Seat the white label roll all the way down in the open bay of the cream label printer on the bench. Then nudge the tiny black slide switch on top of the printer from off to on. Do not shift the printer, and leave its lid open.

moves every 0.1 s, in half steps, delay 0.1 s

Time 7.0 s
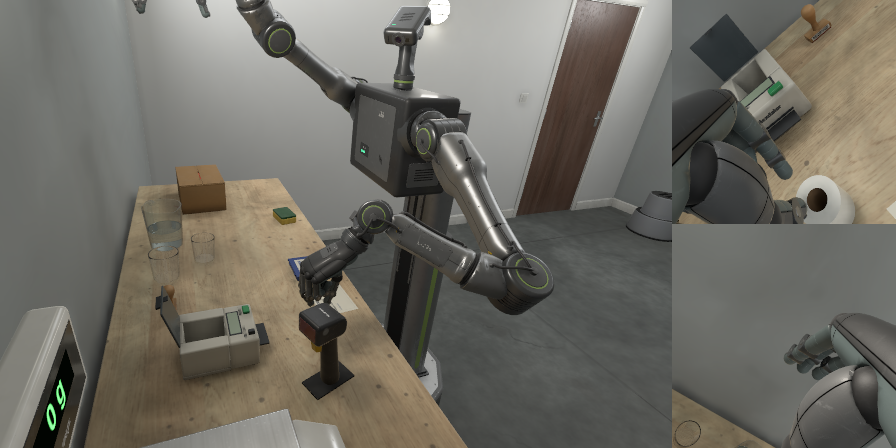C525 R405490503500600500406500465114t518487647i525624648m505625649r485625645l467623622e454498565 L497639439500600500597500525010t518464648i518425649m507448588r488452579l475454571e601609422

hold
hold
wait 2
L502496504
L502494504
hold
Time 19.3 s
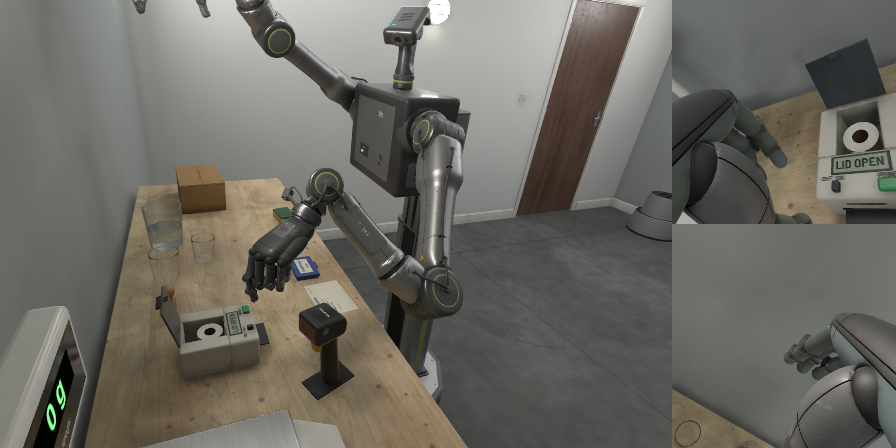C525 R405490503500600500406500465114t518487647i525624648m505625649r485625645l467623622e454498565 L470619421491599491567513574031t518478648i518410649m507448588r488452579l475453571e559621426

hold
hold
hold
hold
hold
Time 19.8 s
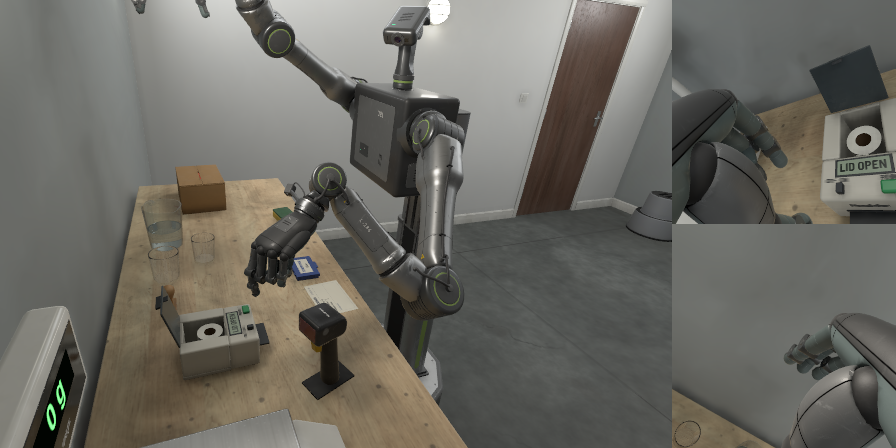C525 R405490503500600500406500465114t518487647i525624648m505625649r485625645l467623622e454498565 L471618421491599490566514573031t518478648i518410649m507448588r488452579l475453571e559620425

hold
hold
hold
hold
hold
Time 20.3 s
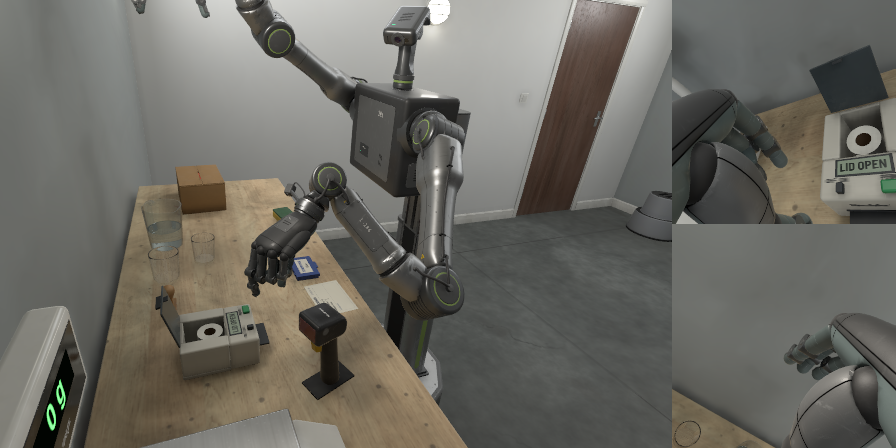C525 R405490503500600500406500465114t518487647i525624648m505625649r485625645l467623622e454498565 L471618421491599490566514573031t518478648i518410649m507448588r488452579l475453571e559620425

hold
hold
